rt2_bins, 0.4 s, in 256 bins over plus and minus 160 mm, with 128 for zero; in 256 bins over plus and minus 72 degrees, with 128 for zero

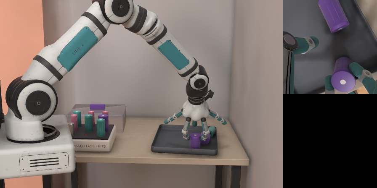R 654 274 75, 15 40 -91, -31 -85 -42, 68, tips 0 -41 147, 112 -36 129, 26 34 147, -25 34 147, -111 -36 131. Base. Camera 84 -1135 554, 24 95 -22, 97 -25 0

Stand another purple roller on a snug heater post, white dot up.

0 121 130 137 130 128 125 169 128 131 127 127 128 129 126 126 127 129 127 127 129 128 130 128 128 128
